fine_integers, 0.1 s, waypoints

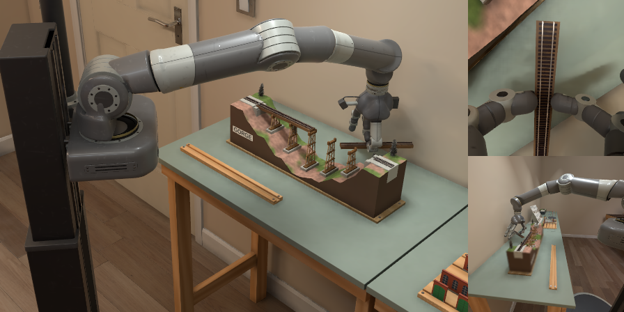R 768 205 73, 1 6 -100, 9 99 6, 14, tips 0 -22 158, 30 96 176, 0 16 160, -30 104 172. Base. Camera 170 -1390 1048, 11 84 -52, 99 -12 1
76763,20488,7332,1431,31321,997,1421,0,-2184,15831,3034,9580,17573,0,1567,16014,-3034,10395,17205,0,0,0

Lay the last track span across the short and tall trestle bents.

76649,20419,10018,1305,31368,993,0,0,-1629,15577,3034,9441,17582,0,810,15606,-3034,9984,17438,73,0,2
